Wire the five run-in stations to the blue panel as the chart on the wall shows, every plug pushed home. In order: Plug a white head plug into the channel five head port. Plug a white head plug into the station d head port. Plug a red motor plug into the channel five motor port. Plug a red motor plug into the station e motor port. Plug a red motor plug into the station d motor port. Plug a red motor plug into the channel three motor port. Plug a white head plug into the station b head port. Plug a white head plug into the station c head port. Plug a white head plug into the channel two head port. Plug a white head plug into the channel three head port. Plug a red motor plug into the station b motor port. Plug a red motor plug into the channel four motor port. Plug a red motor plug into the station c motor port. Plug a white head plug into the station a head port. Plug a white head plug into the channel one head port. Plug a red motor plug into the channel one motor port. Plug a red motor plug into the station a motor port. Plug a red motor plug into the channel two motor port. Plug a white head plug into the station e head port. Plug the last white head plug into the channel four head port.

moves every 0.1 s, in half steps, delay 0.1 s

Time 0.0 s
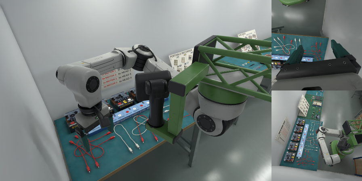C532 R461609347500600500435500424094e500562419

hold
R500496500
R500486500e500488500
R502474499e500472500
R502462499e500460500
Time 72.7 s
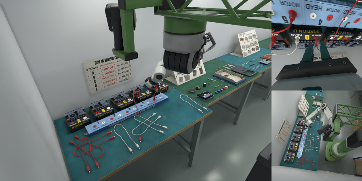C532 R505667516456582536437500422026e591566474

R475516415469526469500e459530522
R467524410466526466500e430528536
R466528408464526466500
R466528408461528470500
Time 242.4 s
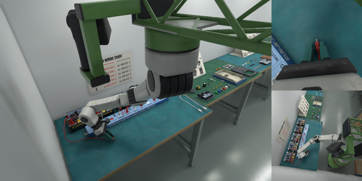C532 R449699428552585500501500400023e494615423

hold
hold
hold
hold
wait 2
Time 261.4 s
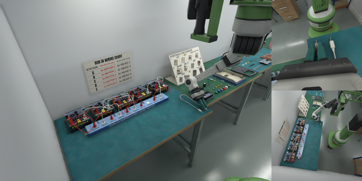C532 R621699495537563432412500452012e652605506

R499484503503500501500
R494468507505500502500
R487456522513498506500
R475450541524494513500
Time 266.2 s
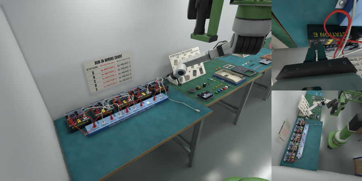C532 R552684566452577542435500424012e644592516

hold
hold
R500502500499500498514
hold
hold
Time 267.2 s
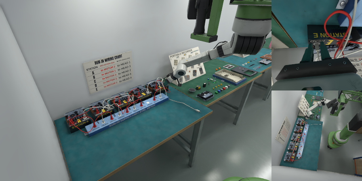C532 R552684566452577542435500424026e643592516

R511482490
R523464481
R535444472
R545428466
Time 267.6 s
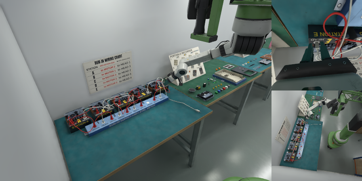C532 R555679563452577542435501424026e652589515

R549426459494502496500
R552432451490502489500
R551450436482502479500e532432505
R545474420472502470500e503442514
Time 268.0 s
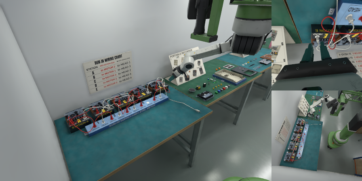C532 R566664554457582539434501425026e663576514

R536494408465502464500
R532508401462504461500
R532516397461504459500
R529520393461504459500
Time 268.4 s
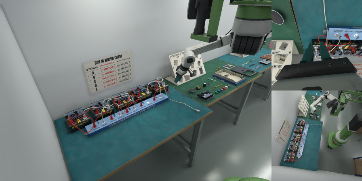C532 R574663534481597517432500427026e657568519

R526522392461504459500e444510521
R526522392460504459500e440526516
R527524394460504459500e438534512
R526524397460504459500e437542508
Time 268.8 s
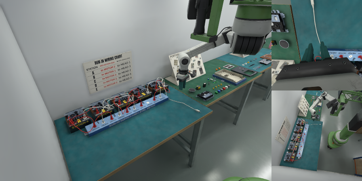C532 R580668512510599490430500429026e645572522

R526532403460504459500e439552503
R525544416460504461500e440568494
R521558430461504463500
R519570442463502464500
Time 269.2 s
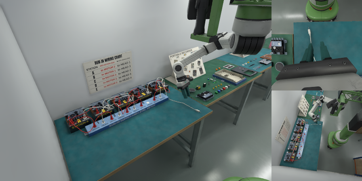C532 R585676493536585462428500431026e633585521

R516566456470502471500
R510548471478502480500
R505528485488502490500
R502512493496500495500
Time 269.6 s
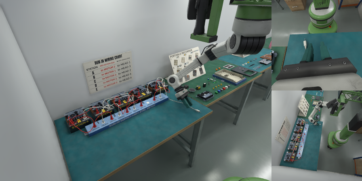C532 R588688485550567445426500432026e623598517

R501504497499500498500
R500500500
hold
hold
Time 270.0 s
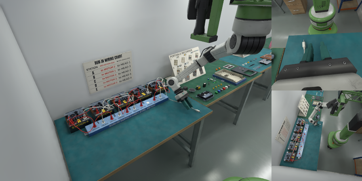C532 R588689484551566444426500432026e623599516

R504500500
R512502504
R529506509500498500500e528508494
R547510512500496500500e543514489
R561516514500496500500e547510489
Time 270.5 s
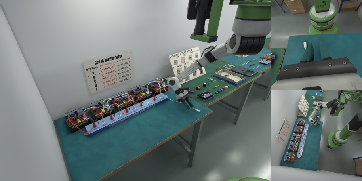C532 R592690485551566445427500432026e628600515

R563518515499496498500e540502494
R552522513499496498500
R533526509500496500500
R517526505
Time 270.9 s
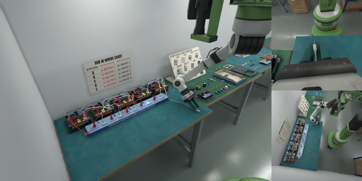C532 R604694488553565446429500430026e634601514

R507522502e501520487
R502514499e505522485
R500508500e507518489
hold
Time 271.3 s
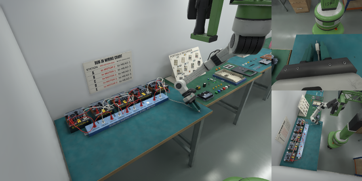C532 R606698488553565446429500429026e635605511

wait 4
R499500498500500500474
hold
hold
hold
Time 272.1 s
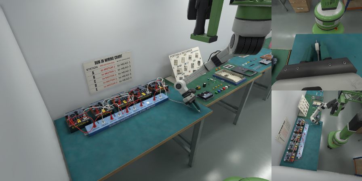C532 R605699488554565447429500429026e635605511

hold
hold
hold
hold
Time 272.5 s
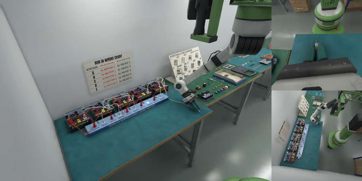C532 R605699488554565447429500429012e635605511

R500496500
R500492500
R498478501501502502500
R492456503504502505500
R481432505512504510500
